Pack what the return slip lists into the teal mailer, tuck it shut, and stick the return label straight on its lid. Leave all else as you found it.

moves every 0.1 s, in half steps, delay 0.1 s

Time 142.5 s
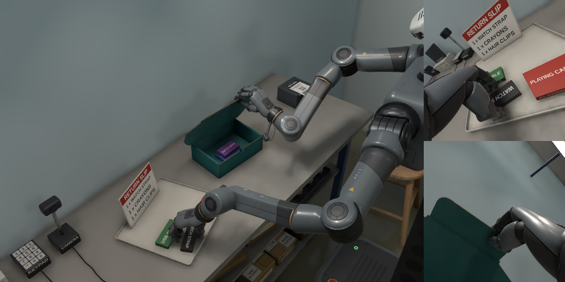C540 R516730579431536563474407525000t516541623i524555625m506554625r487555621e614708606 L471787473499600500598501481049t517486624i526421624m506421624r484420621e574720429

hold
Lt500497500i500503500m500502500r500503500
Lt500495500i500505500m500504500r500505500
Lt500495500r500505500
Lt500495500i500505500m500504500r500506500
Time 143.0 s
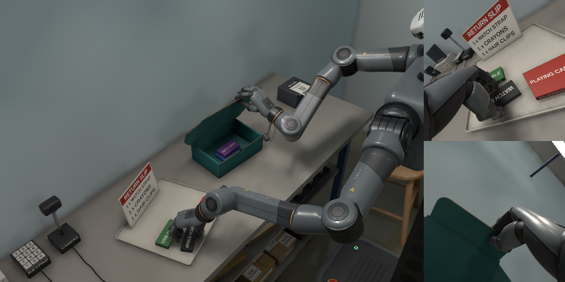C540 R516730579431536563474407525000t516541623i524555625m506554625r487555621e614708606 L470787473498600500598502481045t517484624i526423625m506422624r485423621e574721429

Lt500496500i500504500r501506500
Lt500496500i500504500m500504500r501506500
Lt500501500i500499500r500501500
Lm500504501
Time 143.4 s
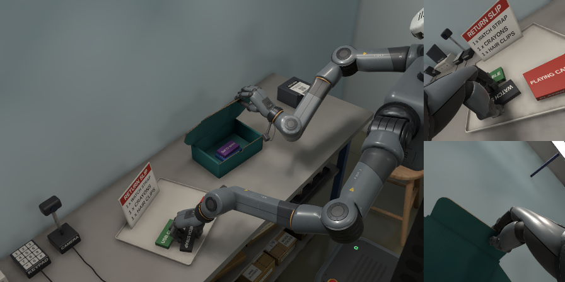C540 R516730579431536563474407525000t516541623i524555625m506554625r487555621e614708606 L470787473498600500598502481039t517481624i526428625m506423624r485429622e574721429

Lm500504501
Lm500504501
Lt500499500m500501500r500501499
Lt501495499i500502499m500501499r500502499
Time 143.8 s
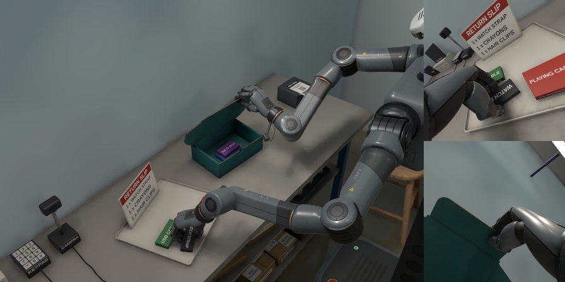C540 R516730579431536563474407525000t516541623i524555625m506554625r487555621e614708606 L470788473499600500598501481038t516482624i526426625m506428625r485428621e574720430

Rt506527488 Lt501490499i500504500m500501499
Lt501488498i500505499m500503499
hold
Li500505499m500504499
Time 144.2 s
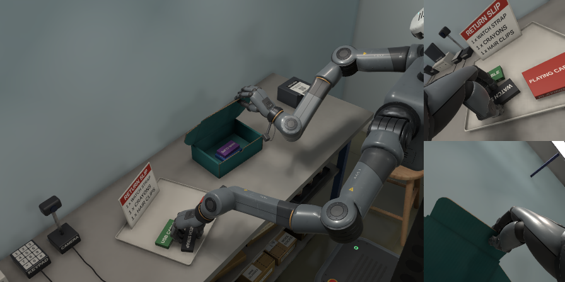C540 R516730579431536563474407525000t517540623i524555625m506554625r487554621e614708606 L471788473500600500598500481035t517480623i526428624m506429624r485429621e573720430

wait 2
R498492500487500487500 L500476500
R496484502472500471500 L502450506e499464488
R496478504466500466500 L512440531500506502500
R496478506464500466500 L525448557500510500500
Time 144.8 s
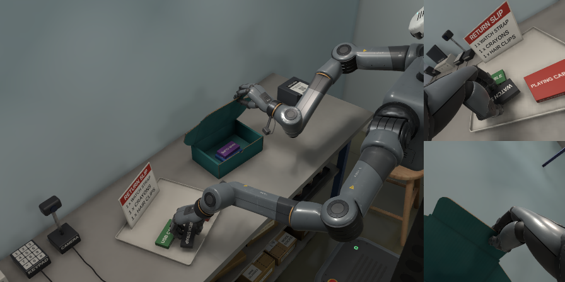C540 R515728579437553557461415536000t517540623i524555625m506554624r487554621e615706609 L471782474500600500598500481035t517480623i526428624m506429624r485429621e573717428

R494480508464500464500e505484514 L533456580500514500500
R491484511466500464500e500480508 L533462592500516500500
R486486509466500464500t505527487i499482491m500493497e498480502 L536468600500518500500
R487486511466500466500t503521492i499486494m500495498r500496498 L538468600500518500500
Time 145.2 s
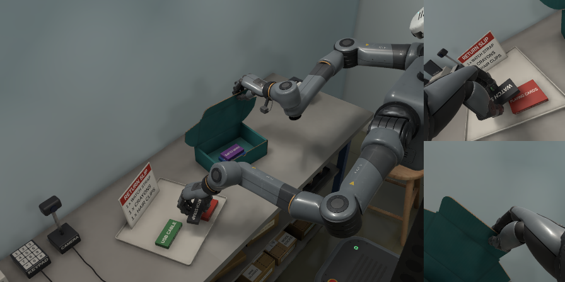C540 R514725581456581540441441555000t517540623i524555625m506553624r487551620e616703612 L478773492500600500595500470035t517480623i526428624m506429624r485429621e572713428

R489486511466500466500t501507497i500495498m500498499r500499500 L542470600500518500500
R491486511470500470500t500499500i500501500m500501500r500502500 L542474600500518500500
R494490506483500483500i500502500m500502500r500503500 L542478600502518500500
Rt500499500i500502500m500503500r500504500 L544482600502518500500
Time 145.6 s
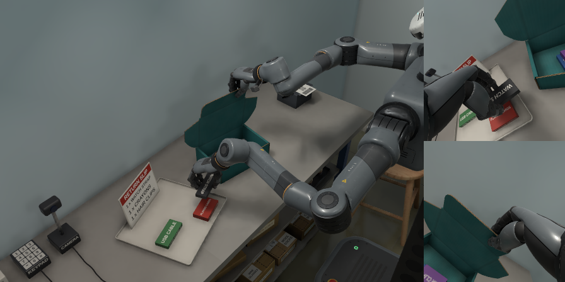C540 R512723582478596519430471565000t517538624i524556625m506554624r487552620e615700610 L486767514500600499591500458035t517480623i526428624m506429624r485429621e567715433

R502498500500500500500t500499500i500502500m500503500r500504501 L548486601500518500500
R506498506t500495499i500505500m500506500r499507501 L548488601500518500500
R520500527498500498500t500489500i501510500m500511501r499512501 L548492600500518500500
R535502548498502498500m500509500r499509500 L548496600500518500500
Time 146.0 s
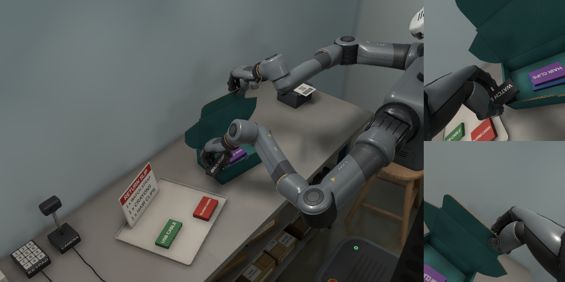C540 R513723583478596518430472565008t517535623i525560625m506559624r486558621e615700610 L496765536500600500584500446035t517480623i526428624m506429624r485429621e560720441

R544502562498504498500m500506500r499507500 L550498601502518500500
R546500564t499499500i500499500m500501500r500501500e541506554 L550498601502518500500
R552500567504502504500i500499500r500501500e553506561 L548498600500518500500
R556502565511502509500e559510561 L545498592500516500500
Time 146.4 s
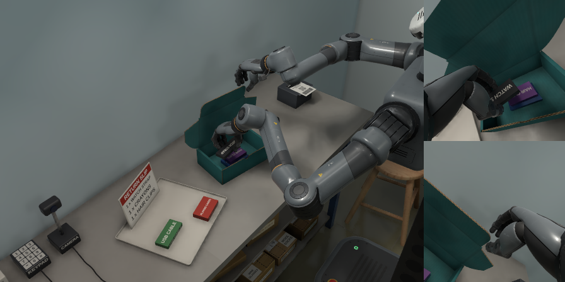C540 R522723596479596518431473567023t517527624i525566625m506566624r486566621e623702621 L506765558500600500576500435035t517480623i526428624m506429624r485429621e555727455

R538502542508500508500 L529498558500510500500
R513500515 L511498519
hold
L498500492502500500500
